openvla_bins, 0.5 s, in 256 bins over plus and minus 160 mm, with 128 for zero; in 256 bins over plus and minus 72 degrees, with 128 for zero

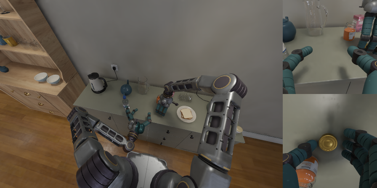R 237 163 1189, -1 64 77, -55 64 -54, 76, tips 0 -53 232, 37 51 235, 0 50 235, -37 51 234. L 10 186 1088, 32 -64 70, 95 26 -19, 105, tips 0 68 232, 37 -165 206, 0 -65 234, -37 -164 206. Camera 1928, 0 -62 -79

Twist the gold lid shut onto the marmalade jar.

128 129 130 128 128 128 92 128 130 128 128 126 128 128 126 128 128 126 128 128 128 128 128 128 128 133 128 128 128 128 128 128 128 128 128 128 128 128
